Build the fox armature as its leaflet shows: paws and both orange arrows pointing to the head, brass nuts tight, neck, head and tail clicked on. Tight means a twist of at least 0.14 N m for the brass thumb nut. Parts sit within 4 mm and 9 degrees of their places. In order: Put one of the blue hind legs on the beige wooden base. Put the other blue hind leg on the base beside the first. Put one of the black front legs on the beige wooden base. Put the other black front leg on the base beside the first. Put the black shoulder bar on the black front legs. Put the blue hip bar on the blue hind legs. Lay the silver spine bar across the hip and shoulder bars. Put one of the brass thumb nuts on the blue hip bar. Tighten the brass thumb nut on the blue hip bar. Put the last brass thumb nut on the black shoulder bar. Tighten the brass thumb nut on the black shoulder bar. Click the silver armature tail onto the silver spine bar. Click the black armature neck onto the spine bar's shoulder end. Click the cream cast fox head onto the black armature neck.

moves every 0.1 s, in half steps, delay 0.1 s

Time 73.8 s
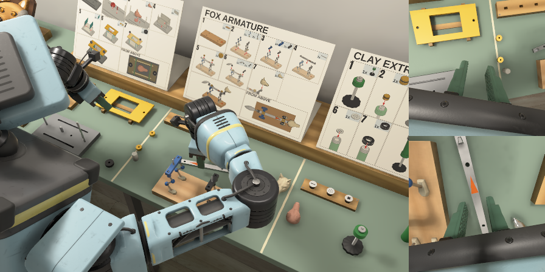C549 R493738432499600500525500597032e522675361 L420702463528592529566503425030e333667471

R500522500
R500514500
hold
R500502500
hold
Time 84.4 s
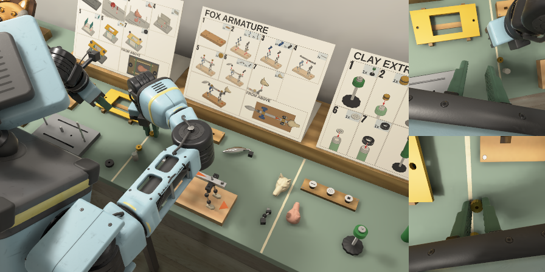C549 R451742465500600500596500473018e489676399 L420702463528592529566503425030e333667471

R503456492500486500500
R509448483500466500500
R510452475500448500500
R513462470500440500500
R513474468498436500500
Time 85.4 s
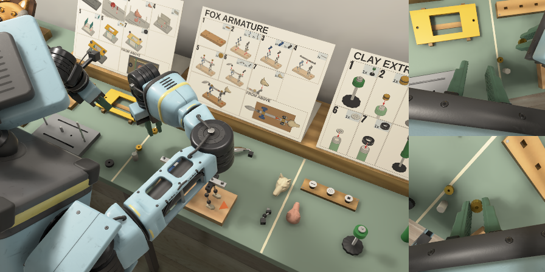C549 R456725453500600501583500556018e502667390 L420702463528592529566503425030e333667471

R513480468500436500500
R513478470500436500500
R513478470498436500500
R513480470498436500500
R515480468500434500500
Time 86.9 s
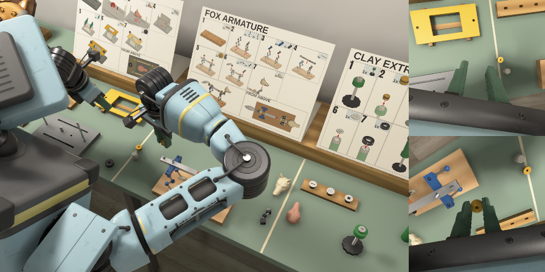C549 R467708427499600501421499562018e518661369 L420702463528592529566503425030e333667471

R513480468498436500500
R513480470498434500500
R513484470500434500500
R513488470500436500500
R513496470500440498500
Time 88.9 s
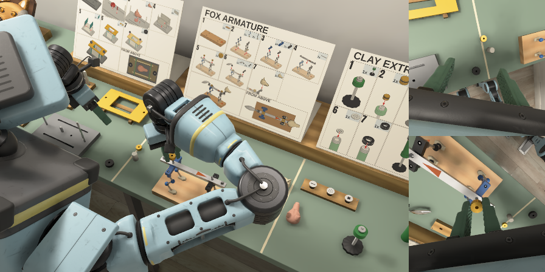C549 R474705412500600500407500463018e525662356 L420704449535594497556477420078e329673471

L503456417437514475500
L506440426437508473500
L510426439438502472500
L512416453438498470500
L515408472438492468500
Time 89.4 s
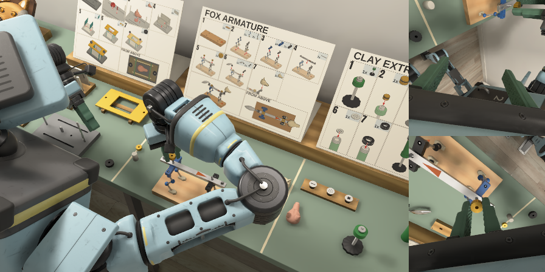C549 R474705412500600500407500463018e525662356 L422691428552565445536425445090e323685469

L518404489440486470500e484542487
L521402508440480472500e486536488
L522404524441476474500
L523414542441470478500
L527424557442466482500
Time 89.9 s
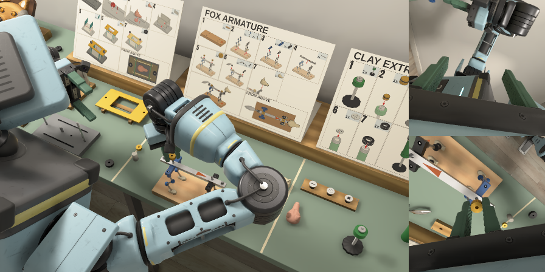C549 R474705412500600500407500463018e525662356 L427665426573512433515401499090e319696466

L529440572443464491500
L530460578443464499500
L532486578444464507500
L533508572445466515500
L527526555454474521500
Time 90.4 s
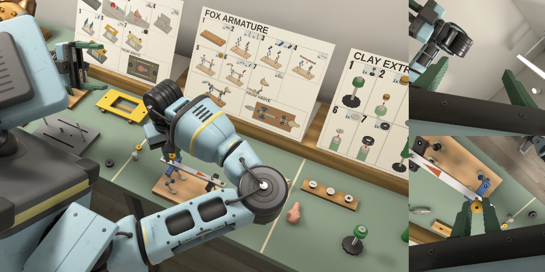C549 R474705412500600500407500463018e525662356 L435652446592479466500415553090e314695465

L522538538464482522500
L521546530467484525500
L521562518464488533500
L521580506461492540500e516402503
L517596485462500548500
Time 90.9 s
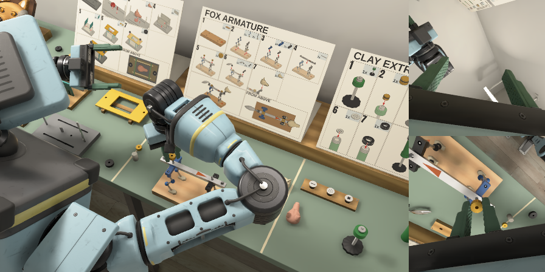C549 R474705412500600500407500463018e525662356 L442663456599493490504441581090e310668468

L507602459461510554500
L495596434463518555500
L484586414465526551500
L484572410471530542500
L492556416476528533500
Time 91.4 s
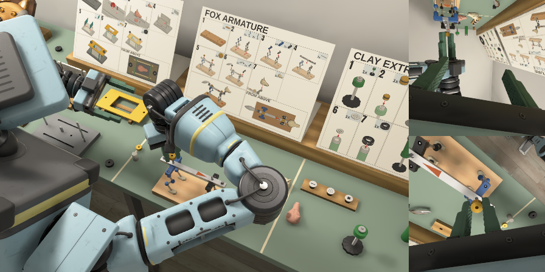C549 R474705412500600500407500463018e525662356 L442688443591533475532482593090e319647467

L509540435486520522500
L528530456494510509500
L539526470
L542522477
L542522479
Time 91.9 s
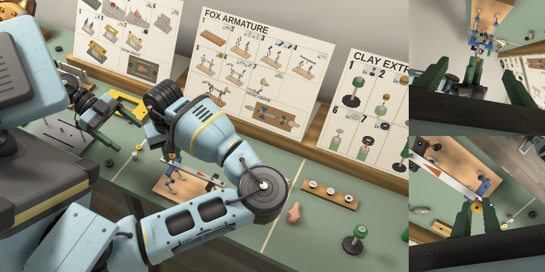C549 R474705412500600500407500463018e525662356 L446700427580543458547500588090e334647468

L540522476
L542522477
L542522477
L542522479
L540522478
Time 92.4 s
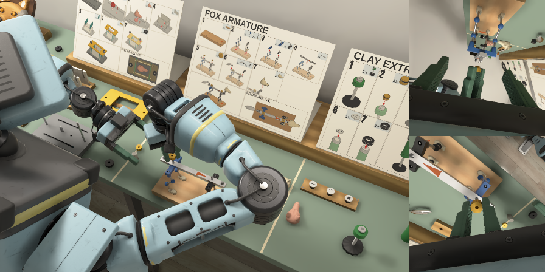C549 R474705412500600500407500463018e525662356 L458706421580543458547499588090e349651468

L534520481498500500500
L525514486
L513506492
hold
hold
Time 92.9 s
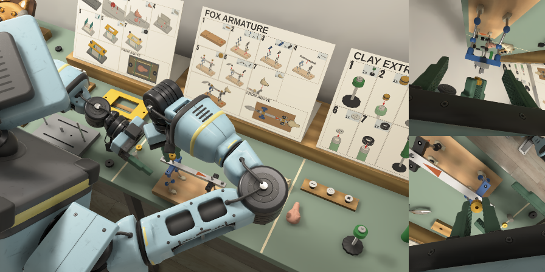C549 R474705412500600500407500463018e525662356 L467710417580543458547500588090e358655467

L502502500
L516508503502498498500
L530514505503496496500
L535516498503496496500
L532516489
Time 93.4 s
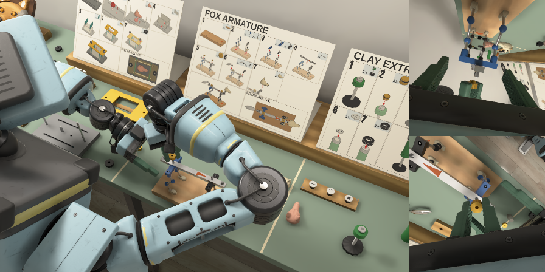C549 R474705412500600500407500463018e525662356 L471713417581542460545498589090e361657466

L526512488
L520508489
L509504493
hold
hold
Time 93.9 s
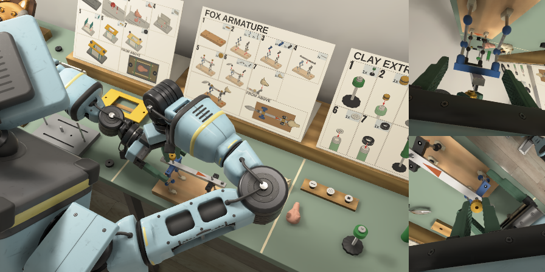C549 R474705412500600500407500463018e525662356 L476715415582542460545497589090e368660464

L500500502500500500460
L500500500500500500460
L500500500500500500460
L500500500500500500460
L500500500500500500490
L500500500500500500490
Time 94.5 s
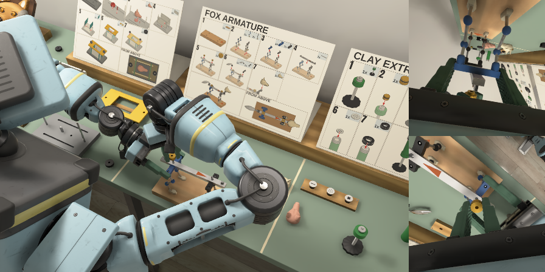C549 R474705412500600500407500463018e525662356 L476715415582542460545497589067e368660464

L500500500500500500490
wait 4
R500504502
R501508504
R502510502
R500510500
R498510500
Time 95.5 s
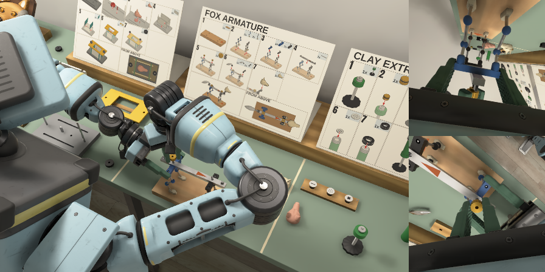C549 R474707413500600500407500463018e525663356 L476715415582542460545497589067e368660464

R500512500
R500512500
R500510500
R500506500
hold
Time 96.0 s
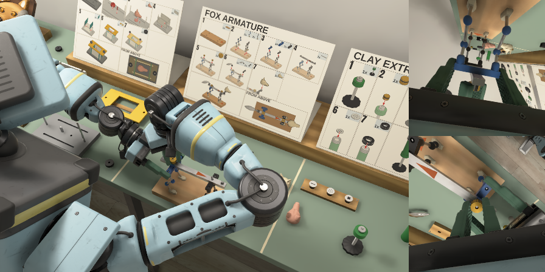C549 R474709413500600500407500463018e525665356 L476715415582542460545497589067e368660464

hold
R500502500500544500500
R500502500500588500500e500492498
R500502500502604500500
R500502500502606500500
R500502500500604500500e500496500
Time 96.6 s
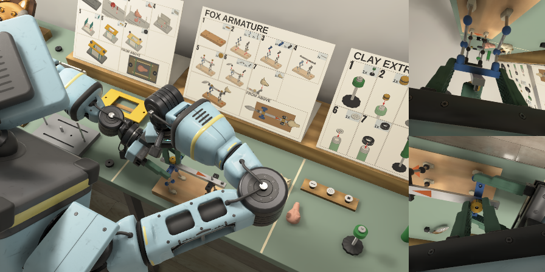C549 R474709413500600501401499515018e525664355 L476715415582542460545497589067e368660464

R500502500500604502500
R500502502500604502500e500494498
R500502500500604500500
R500502500500604500500
R500502500500602500500e500492498
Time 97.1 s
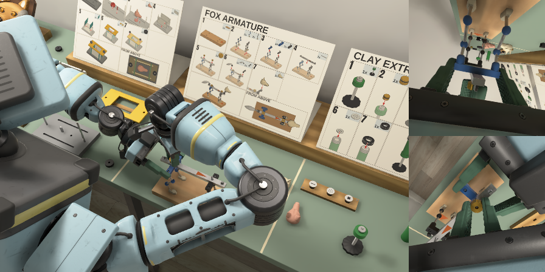C549 R474709413499600500460499591018e525662355 L476715415581542460545497589067e368660464

R500502502500602500500
R500502502500604500500
R500502500502604500500e501490496
R500502500502604500500
R500502500500604502500
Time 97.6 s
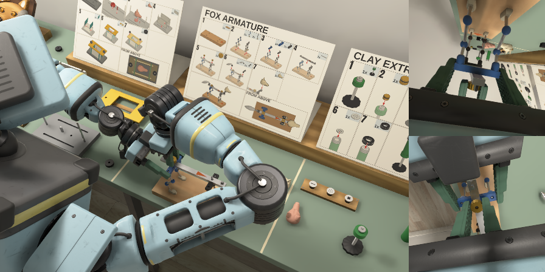C549 R474709413500600500554500584018e525660355 L476715415582542460545497589067e367660465

R500502502500604500500e502496498
R500502502500604500500
R500502500502604500500e499488496
R502502500500604500500
R502502500500602500500
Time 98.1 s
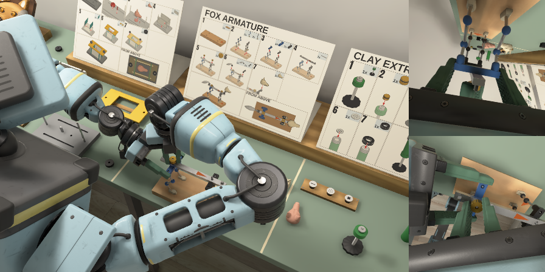C549 R474709413499600501600501500018e524658355 L476715415582542460545497589067e367660464

R502502500500604500500
R500502500500604500500e498490500
R500502500500604500500
R500502500500604500500
R502502500500604500500e498488498
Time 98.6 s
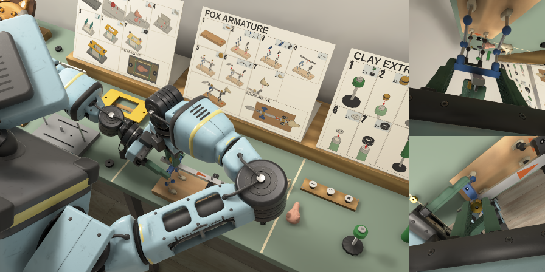C549 R474710413499600501554501416018e524656354 L476715415582542460545497589067e368660464

R502502500500604500500
R500502500500604500500
R500502500500596500500
R500502500500558500500
R500502500500520500500
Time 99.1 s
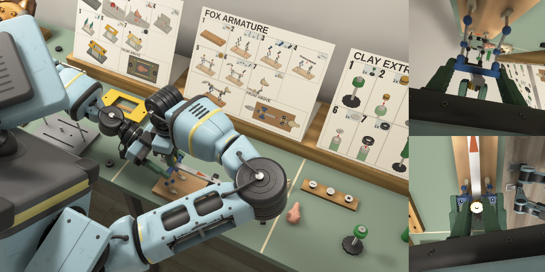C549 R474710413499600501461500408018e524654354 L476715415582542460545497589067e368660464

hold
hold
R500502500500498500510
R500502500500498500508
hold
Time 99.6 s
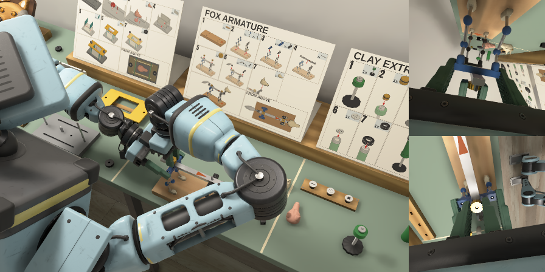C549 R474710413499600500453500412021e524654354 L476715415582542460545497589067e368660464

hold
R500498500500492500500
R500498500500454500500e500496498
R500498500500414500500
R500498500500396500500
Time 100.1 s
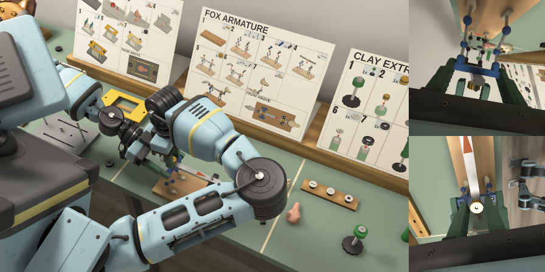C549 R474710413499600500467500405026e524654354 L476715415582542460545497589067e368660464

R502498502500394500500
R500500500500394500500e500504502
R500500500500392500500
R500500500502392500500
R500500500502394500500
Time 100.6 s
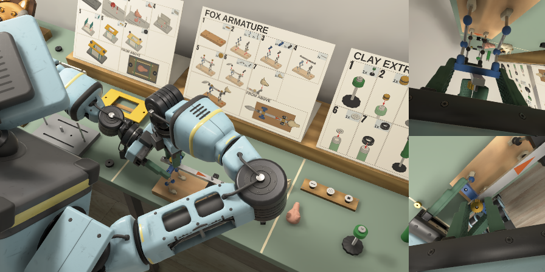C549 R474709413499600500563501422026e524656354 L476715415582542460545497589067e368660464

R500500500500394500500e500504502
R500500500500392498500
R500500500500392498500
R500500500500392500500
R500500500500394500500e502506500
